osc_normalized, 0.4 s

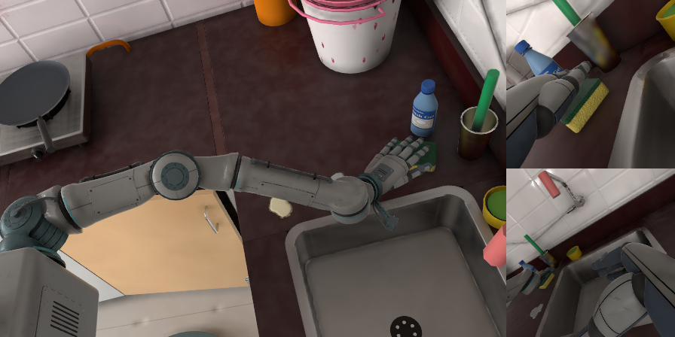R 488 -116 1007, 17 93 -32, 98 -19 -5, 93, tips 15 -10 122, 21 103 119, 4 105 123, -13 105 119, -28 101 98. L 801 295 833, 26 22 -94, -72 -61 -35, 26, tips 56 -104 74, 27 -140 93, 4 -149 97, -17 -141 93, -40 -121 81. Camera 603 -241 1807, -12 56 -82, 97 -11 -21

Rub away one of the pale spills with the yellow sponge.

[0.000, 0.000, 0.000, 0.000, 0.000, 0.000, -1.00, 0.000, 0.000, 0.000, 0.000, 0.000, 0.000, 0.000, 0.000, 0.000, 0.000, 0.000, 0.000, 0.000, 0.000, 0.000, -0.003, 0.005, -0.035, 0.000, 0.000, 0.000, 0.45, 0.000, 0.000, 0.000, 0.000, 0.000, 0.000, 0.000, 0.000, 0.000, 0.000, 0.000, 0.000, 0.000, 0.000, 0.000]
